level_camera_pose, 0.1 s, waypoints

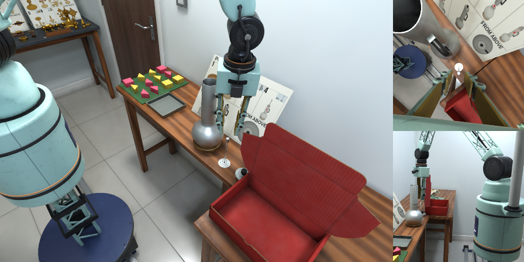R 120 545 608, -1 100 2, 99 1 -12, 40. Camera 744, 1 68 73, 100 -1 0
R530636402499600502599501488040

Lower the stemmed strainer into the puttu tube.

R530638402500600500599500488040
